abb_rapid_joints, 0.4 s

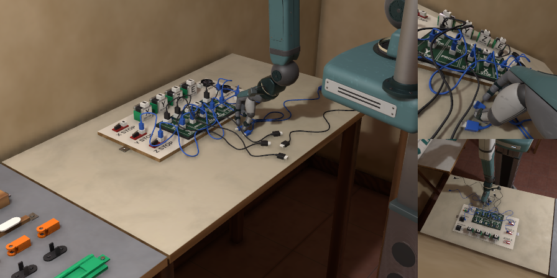R joints -5 67 118 -45 22, 518 65 16, 6 23 -97, 98 -21 1, 11, tips 16 29 125, 16 65 125, 6 44 74. Torso joints 836. Base. Camera -654 1175 867, 67 -56 -49, -64 -76 -1
MoveAbsJ [-4.8,66.5,118.4,-44.6,21.6], vmax, fine, tool0;
g_MoveTo 10.6;
Set_thumb [15.7,28.8,124.8];
Set_index [15.6,65.1,124.9];
Set_middle [6.3,43.6,74.2];
Set_torso [836.2];
Set_base [0.0,0.0,0.0];

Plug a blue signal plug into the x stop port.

MoveAbsJ [-4.8,67.0,118.3,-45.0,21.6], vmax, fine, tool0;
Set_thumb [15.5,28.4,124.4];
Set_index [15.6,64.8,124.8];
Set_middle [6.2,43.8,73.8];
